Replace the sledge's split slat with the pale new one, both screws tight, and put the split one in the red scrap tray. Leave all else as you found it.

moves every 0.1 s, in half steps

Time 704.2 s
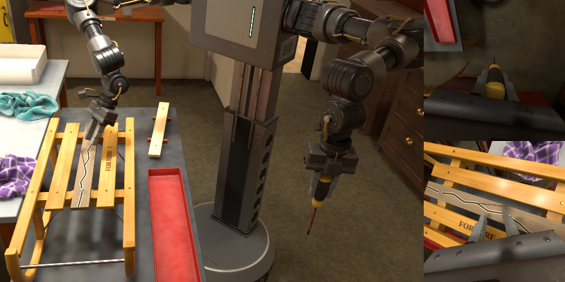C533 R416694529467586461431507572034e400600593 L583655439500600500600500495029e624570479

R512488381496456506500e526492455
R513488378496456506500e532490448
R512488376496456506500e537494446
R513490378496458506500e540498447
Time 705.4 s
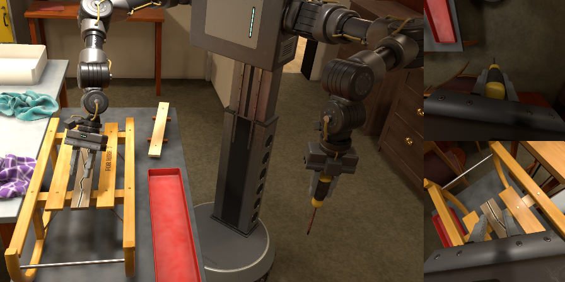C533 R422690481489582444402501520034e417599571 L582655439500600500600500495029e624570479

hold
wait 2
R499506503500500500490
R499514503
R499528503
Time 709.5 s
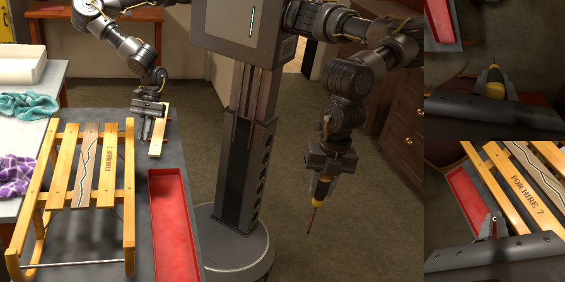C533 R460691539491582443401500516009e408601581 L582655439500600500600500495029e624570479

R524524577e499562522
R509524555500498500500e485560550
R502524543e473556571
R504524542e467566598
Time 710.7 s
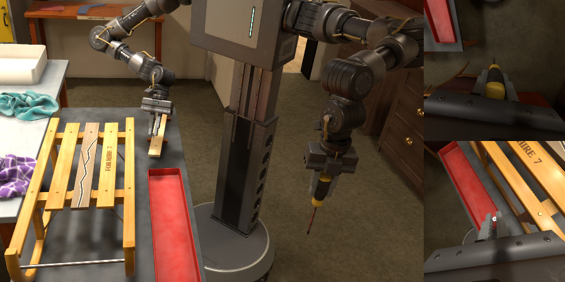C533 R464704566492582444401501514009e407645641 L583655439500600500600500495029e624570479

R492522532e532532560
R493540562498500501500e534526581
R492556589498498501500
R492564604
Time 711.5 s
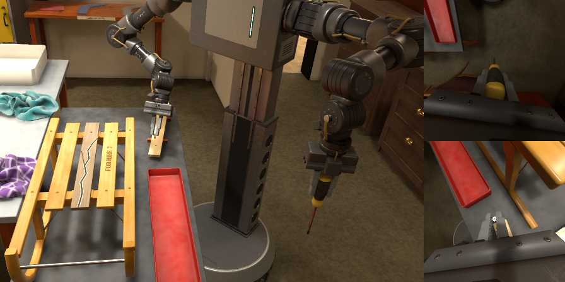C533 R461725600492582443401499513009e415646672 L582655439500600500600500495029e624570479

R495562601500498500500
R497558596500498500500e511492530
R497552585500498500500e510496522
R496538563
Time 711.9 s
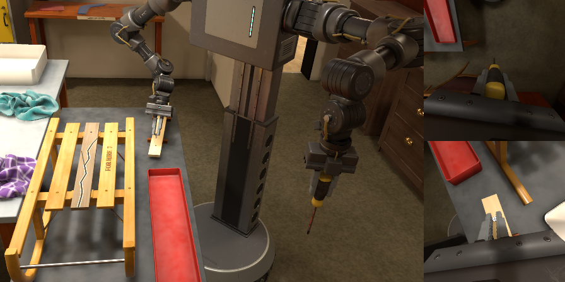C533 R460737619493582443401500511009e418644679 L582655439500600500600500495029e624570479

R498526540
R499512518
R501504506
hold
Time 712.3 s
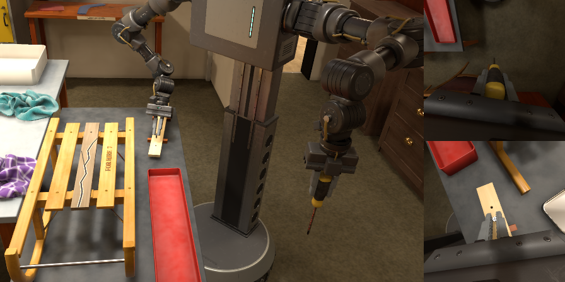C533 R459741625493582443401500511009e419644681 L582655439500600500600500495029e624570479

hold
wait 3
R500500496
R500502489
R502502479
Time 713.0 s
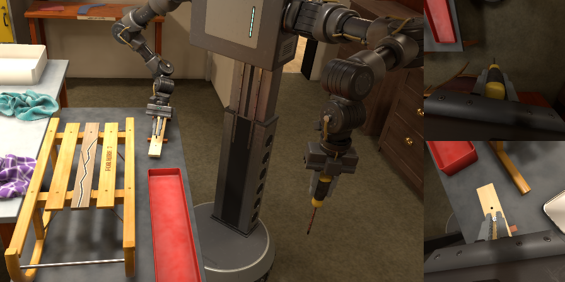C533 R459741624493582443401500511009e419644680 L582655439500600500600500495029e624570479

R503504472
R503504468
R501506469499500498500
R500506476
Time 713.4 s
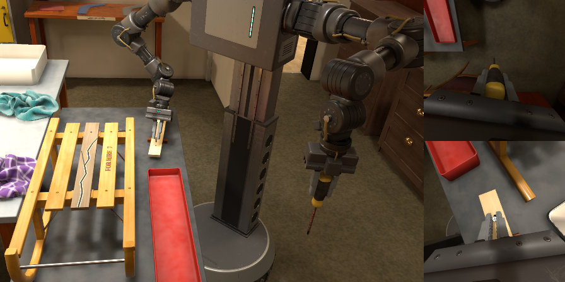C533 R460742618493582443401500511009e419646677 L582655439500600500600500495029e624570479

R500510485
R501512493
R501512497
R500512500
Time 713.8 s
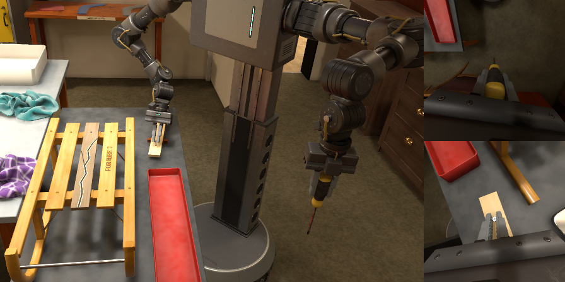C533 R460744616494582443401500511009e420648676 L582655439500600500600500495029e624570479

R500512500
R500512500
R501512502
R499510503
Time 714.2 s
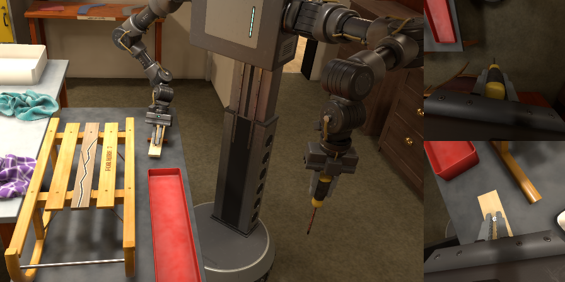C533 R460747616494582443401500511009e420649675 L582655439500600500600500495029e624570479

R500506500
hold
hold
hold
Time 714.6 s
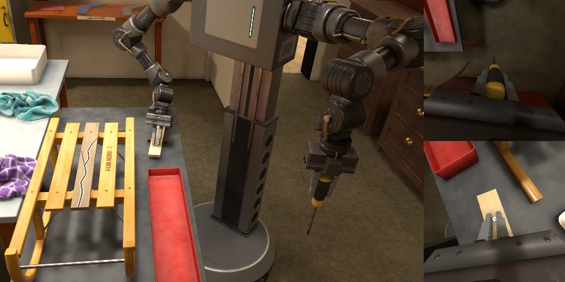C533 R460747616494582443401500511009e421650675 L582655439500600500600500495029e624570479

R501500502500500500514
hold
hold
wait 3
R500492500
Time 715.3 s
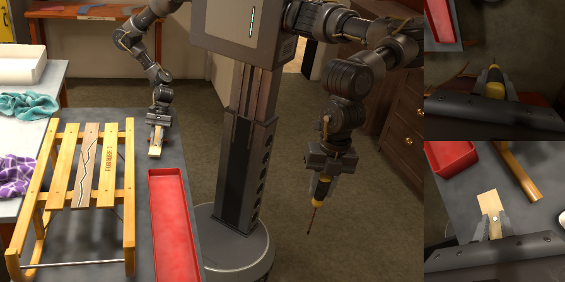C533 R460747616494582443401500511023e421650675 L582655439500600500600500495029e624570479

R499484498
R500470491
R500458480500500500540
R503448459500498500500
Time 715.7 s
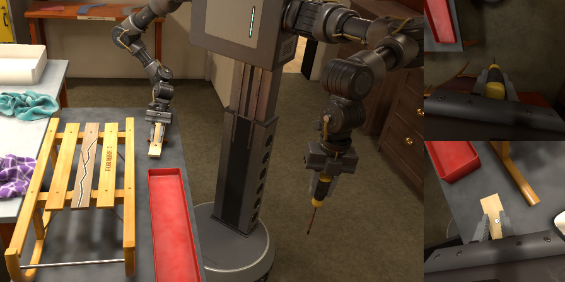C533 R460742614494582443401500511023e419647676 L582655439500600500600500495029e624570479

R507444438500496500500e478492475
R510442416500494500500
R511440403500492500500
R512440396500492500500
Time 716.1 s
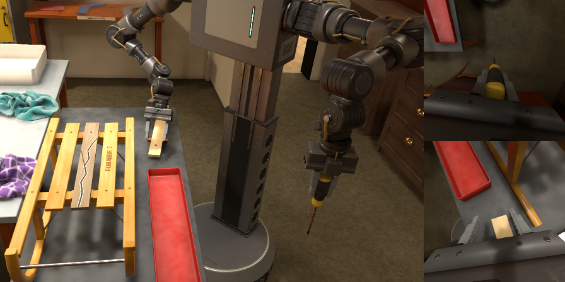C533 R462730598496582443400500507063e415647669 L582655439500600500600500495029e624570479

R512440396500494500500
R513442398500494500500
R512440396500492500500
R512440396500492500500e464482396
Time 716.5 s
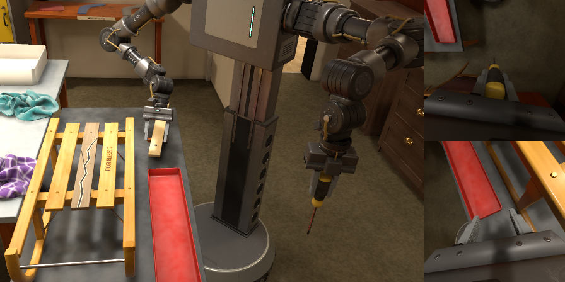C533 R465717576499582442400500502063e411648654 L582655439500600500600500495029e624570479

R512442396499494498500
R515442397499494498500
R512442400502492499500
R499444406502492499500
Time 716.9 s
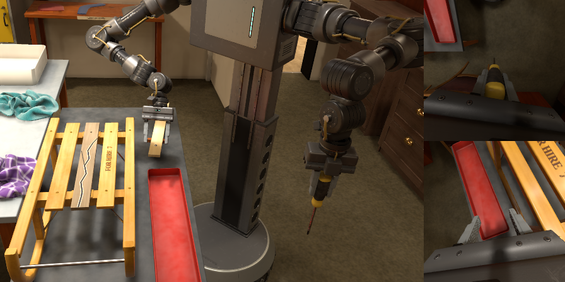C533 R468705555502581442400500497063e404640627 L582655439500600500600500495029e624570479

R484448411503494501500
R463454422503494501500
R440454430502494499500
R419458442502494499500e468430492
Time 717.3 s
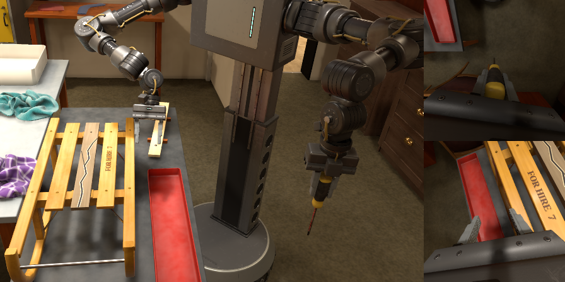C533 R461694537504581442400500493063e401626609 L583655439500600500600500495029e624570479

R406460448502492499500
R400460449502492499500
R401458446500492500500
R401458446500494500500
